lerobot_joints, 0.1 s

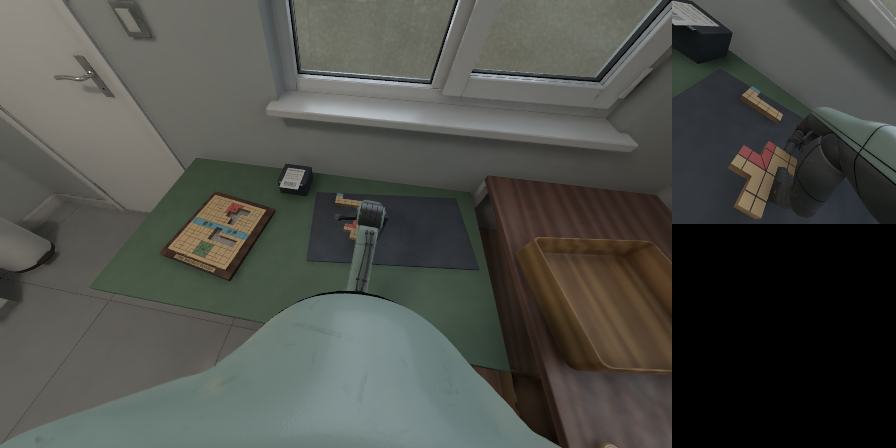R joints 5 9 115 -1 -86 2, 611 -33 58, 1 0 -100, 99 -13 1, 11, tips 23 35 129, 24 76 131, 8 54 76, -13 52 67. Torso joints 544. Base. Camera 102 9 780, 57 7 -82, 13 -99 0
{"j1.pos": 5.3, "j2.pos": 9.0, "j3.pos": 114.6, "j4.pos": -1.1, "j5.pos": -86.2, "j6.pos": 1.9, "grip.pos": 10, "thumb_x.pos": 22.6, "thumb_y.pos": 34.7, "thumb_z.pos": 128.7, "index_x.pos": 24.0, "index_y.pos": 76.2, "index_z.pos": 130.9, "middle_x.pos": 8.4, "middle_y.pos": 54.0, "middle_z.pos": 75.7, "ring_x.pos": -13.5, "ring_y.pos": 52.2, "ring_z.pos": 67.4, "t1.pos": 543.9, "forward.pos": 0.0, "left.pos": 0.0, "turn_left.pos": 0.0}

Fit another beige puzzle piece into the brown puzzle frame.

{"j1.pos": -3.0, "j2.pos": 9.1, "j3.pos": 114.3, "j4.pos": -6.1, "j5.pos": -86.6, "j6.pos": 9.5, "grip.pos": 0, "thumb_x.pos": 23.6, "thumb_y.pos": 46.3, "thumb_z.pos": 124.0, "index_x.pos": 25.7, "index_y.pos": 64.5, "index_z.pos": 124.9, "middle_x.pos": 8.4, "middle_y.pos": 53.2, "middle_z.pos": 76.4, "ring_x.pos": -13.5, "ring_y.pos": 52.3, "ring_z.pos": 67.4, "t1.pos": 543.9, "forward.pos": 0.0, "left.pos": 0.0, "turn_left.pos": 0.0}
